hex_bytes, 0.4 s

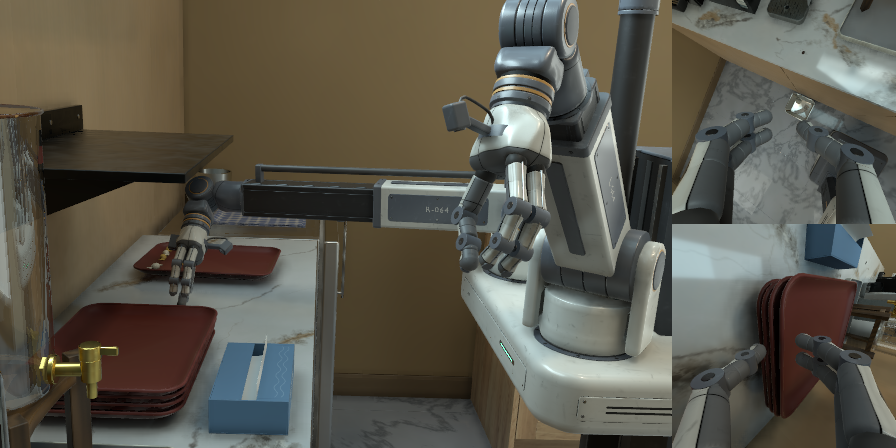R -287 452 1248, -4 67 -75, 7 -74 -67, 32, tips 0 -29 147, 12 20 147, -12 20 146. L 150 173 616, -23 89 -39, -40 28 87, 26, tips 0 23 146, 12 -21 146, -12 -20 147. Camera 537, 1 23 97, 100 -4 0

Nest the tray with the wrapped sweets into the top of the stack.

90A64B4E98966BCA32E4A80089F7CE8007A97EA8007B27F07FF7FF8008008007FFCAE800800800800800800800800800
